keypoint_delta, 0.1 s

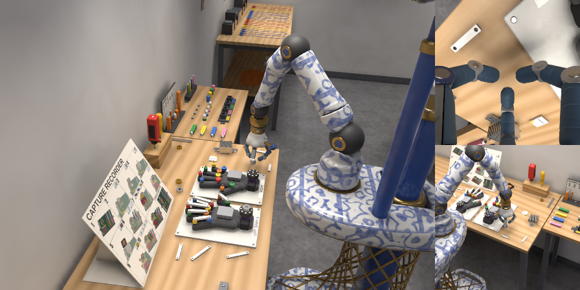R 185 964 1397, 0 100 1, -98 0 -21, 23, tips 0 -20 133, 17 10 132, -17 10 132. Base. Camera 1013, 1 54 84, 100 -3 0

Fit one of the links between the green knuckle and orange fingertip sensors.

R524506505506499493495499507t500501500i500500500m500500500 B500500500
